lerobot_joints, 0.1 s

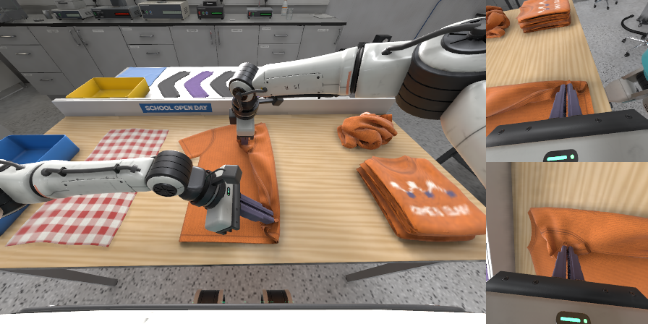R joints 104 5 -115 71 -88 64 -23, 603 -7 30, 34 0 -94, -94 -1 -34, 4. L joints 69 39 -85 129 73 -49 -1, 314 -62 27, 0 -70 -71, -100 -1 0, 5. Torso joints 260. Base. Head 0 49. Camera 148 0 427, 66 0 -75, 0 -100 0
{"right_j1.pos": 104.0, "right_j2.pos": 4.7, "right_j3.pos": -114.6, "right_j4.pos": 71.0, "right_j5.pos": -87.7, "right_j6.pos": 64.3, "right_j7.pos": -23.4, "right_grip.pos": 3, "left_j1.pos": 69.5, "left_j2.pos": 38.7, "left_j3.pos": -85.1, "left_j4.pos": 129.0, "left_j5.pos": 73.1, "left_j6.pos": -48.9, "left_j7.pos": -0.8, "left_grip.pos": 4, "t1.pos": 260.3, "forward.pos": 0.0, "left.pos": 0.0, "turn_left.pos": 0.0, "pan.pos": -0.1, "tilt.pos": 48.8}

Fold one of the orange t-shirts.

{"right_j1.pos": 103.9, "right_j2.pos": 4.3, "right_j3.pos": -114.5, "right_j4.pos": 70.6, "right_j5.pos": -87.7, "right_j6.pos": 64.4, "right_j7.pos": -23.3, "right_grip.pos": 4, "left_j1.pos": 69.3, "left_j2.pos": 39.3, "left_j3.pos": -85.1, "left_j4.pos": 129.5, "left_j5.pos": 73.1, "left_j6.pos": -48.9, "left_j7.pos": -0.9, "left_grip.pos": 4, "t1.pos": 260.2, "forward.pos": 0.0, "left.pos": 0.0, "turn_left.pos": 0.0, "pan.pos": 0.0, "tilt.pos": 48.7}
